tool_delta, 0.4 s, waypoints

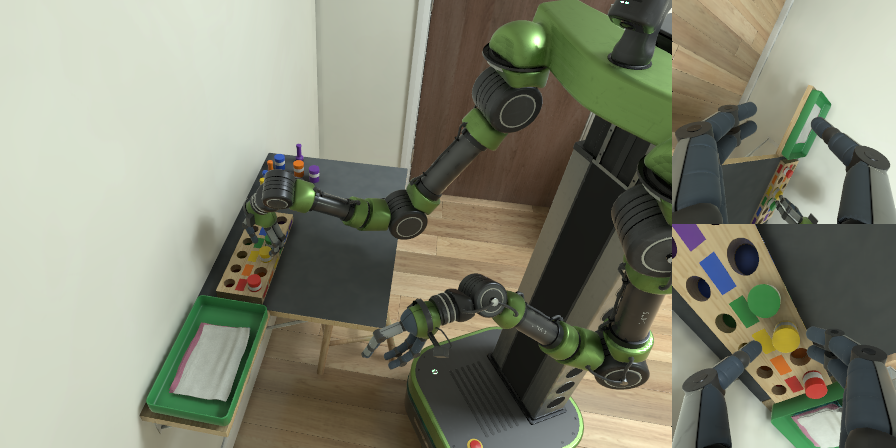R -193 965 936, 0 100 0, 83 0 -55, 49, tips 0 -33 145, 12 32 146, -12 33 146. L 92 883 544, -67 71 -23, -67 -71 -23, 60, tips 0 39 145, 12 -38 146, -12 -38 147. Base. Camera 1045, 0 69 72, 100 0 0

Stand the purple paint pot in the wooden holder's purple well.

R647457487499500531501t500500500i500500500m500501500 L500500500500500500501t500500500i500500500m500500500 B500500500
